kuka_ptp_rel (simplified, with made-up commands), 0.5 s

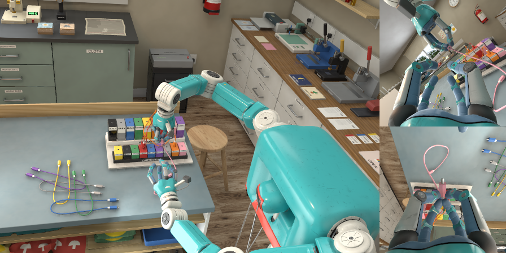R joints 61 80 -42 113 91 -109 86, 403 -400 255, 0 -16 -99, 76 -64 10, 6, tips 0 -14 123, 14 0 122, 0 5 119, -7 0 119. L joints 67 -2 -78 58 -137 -30 -67, 425 -280 218, 8 -96 26, -100 -8 0, 31, tips 0 22 123, 22 0 123, 0 -22 123, -22 0 123. Torso joints 513. Base. Camera 670 744 1123, -26 -79 -56, -97 23 12

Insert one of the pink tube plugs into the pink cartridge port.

R: PTP_REL {A1 12.25, A2 -7.66, A3 -15.34, A4 -1.59, A5 -2.88, A6 1.13, A7 7.36}
R: GRIP(0.0)
L: PTP_REL {A1 0.33, A2 0.47, A3 -0.08, A4 0.79, A5 0.51, A6 0.63, A7 -0.42}
L: GRIP(30.7)
SET_torso({t1 -1.3})
